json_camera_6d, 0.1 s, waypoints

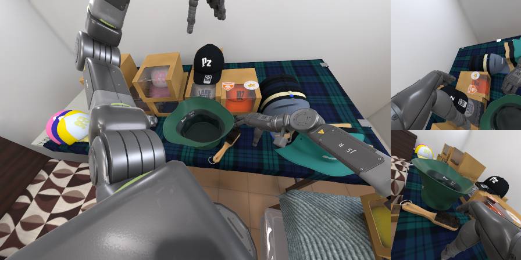R 206 18 575, -17 52 84, -68 -67 28, 96, tips 15 -12 123, 21 106 124, 4 106 125, -13 107 122, -28 104 102. L 32 -312 387, 13 58 81, -80 54 -26, 96, tips 15 12 123, 21 -106 124, 4 -106 125, -13 -107 122, -28 -104 102. Camera 556, -13 -58 -81
{"right": {"position": [0.206, 0.018, 0.575], "rotation": [-0.710, 0.523, -0.472, -0.683, -0.674, 0.281], "gripper": 0.096, "thumb": [0.015, -0.012, 0.123], "index": [0.021, 0.106, 0.124], "middle": [0.004, 0.106, 0.125], "ring": [-0.013, 0.107, 0.122], "little": [-0.028, 0.104, 0.102]}, "left": {"position": [0.032, -0.312, 0.387], "rotation": [0.582, 0.613, -0.534, -0.803, 0.539, -0.256], "gripper": 0.096, "thumb": [0.015, 0.012, 0.123], "index": [0.021, -0.106, 0.124], "middle": [0.004, -0.106, 0.125], "ring": [-0.013, -0.107, 0.122], "little": [-0.028, -0.104, 0.102]}}

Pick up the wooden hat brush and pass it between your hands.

{"right": {"position": [0.197, 0.030, 0.599], "rotation": [-0.714, 0.509, -0.480, -0.690, -0.630, 0.358], "gripper": 0.096, "thumb": [0.015, -0.012, 0.123], "index": [0.021, 0.106, 0.124], "middle": [0.004, 0.106, 0.125], "ring": [-0.013, 0.107, 0.122], "little": [-0.028, 0.104, 0.102]}, "left": {"position": [0.032, -0.312, 0.387], "rotation": [0.582, 0.614, -0.534, -0.803, 0.539, -0.256], "gripper": 0.096, "thumb": [0.015, 0.012, 0.123], "index": [0.021, -0.106, 0.124], "middle": [0.004, -0.106, 0.125], "ring": [-0.013, -0.107, 0.122], "little": [-0.028, -0.104, 0.102]}}
